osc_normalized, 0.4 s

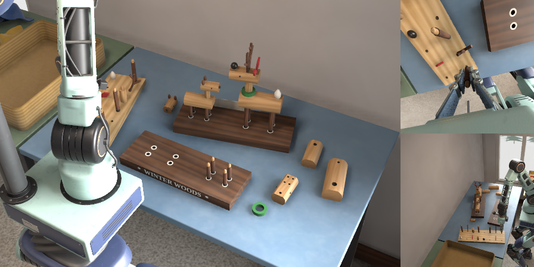R 240 204 86, 0 0 -100, 0 -100 0, 12. Base. Camera -602 -708 1208, 63 38 -68, 51 -86 -2

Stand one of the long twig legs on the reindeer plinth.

[0.235, -0.231, 0.289, 0.000, 0.000, 0.000, 1.00, 0.000, 0.000, 0.000]
